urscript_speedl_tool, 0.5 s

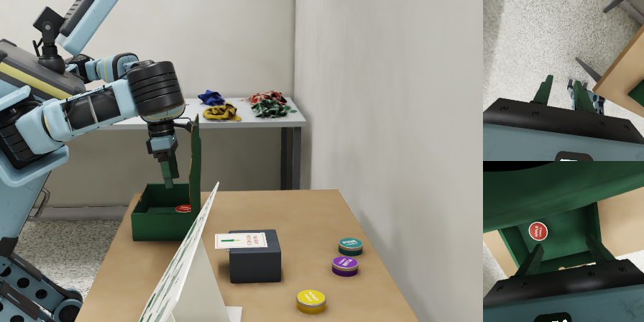R -189 443 1362, 15 99 -3, -3 -3 -100, 81. L -312 420 1821, 7 100 2, 30 -1 -95, 40. Base. Camera 582, 0 28 96, 100 1 0

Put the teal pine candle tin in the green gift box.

speedl(in_tool([-0.005, 0.227, -0.063, 0.00, -0.51, -0.18]), a=5) # right
rq_move(60) # right
speedl(in_tool([0.000, 0.000, 0.000, 0.00, 0.00, 0.00]), a=5) # left
rq_move(162) # left
set_base([0.000, 0.000, 0.000])
